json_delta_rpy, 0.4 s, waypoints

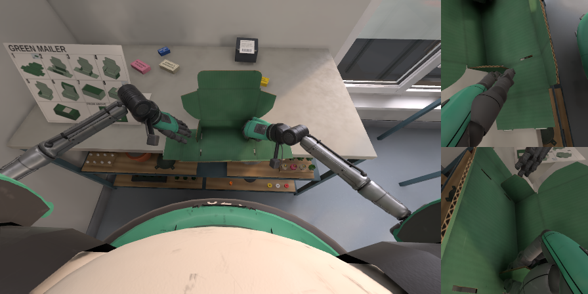R 445 -100 799, 39 4 -92, 31 93 17, 0, tips 15 37 122, 21 48 125, 5 49 123, -12 50 121, -28 53 109. L 373 223 865, -9 46 -88, -46 77 44, 30, tips 56 -104 74, 26 -143 96, 5 -154 102, -18 -145 97, -39 -121 88. Base. Head 2 60. Camera 76 3 1385, 47 2 -88, 4 -100 0

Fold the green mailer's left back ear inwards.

{"right": {"position": {"x": -0.3, "y": -3.6, "z": -21.3}, "rotation": {"roll": -0.4, "pitch": 1.3, "yaw": 0.0}, "thumb": {"thumb_x": 6.1, "thumb_y": 38.7, "thumb_z": -22.3}, "index": {"index_x": -3.0, "index_y": -25.8, "index_z": -14.6}, "middle": {"middle_x": 0.2, "middle_y": -8.7, "middle_z": -4.5}, "ring": {"ring_x": 1.0, "ring_y": -5.4, "ring_z": -2.4}, "little": {"little_x": 0.0, "little_y": -0.9, "little_z": 0.1}}, "left": {"position": {"x": -9.3, "y": -34.2, "z": -27.2}, "rotation": {"roll": -1.5, "pitch": -1.3, "yaw": 5.2}, "thumb": {"thumb_x": 0.3, "thumb_y": 0.3, "thumb_z": -0.1}, "middle": {"middle_x": 0.0, "middle_y": 0.1, "middle_z": 0.1}, "little": {"little_x": -0.6, "little_y": -2.3, "little_z": -3.1}}, "head": {"pan": 0.0, "tilt": -0.1}}
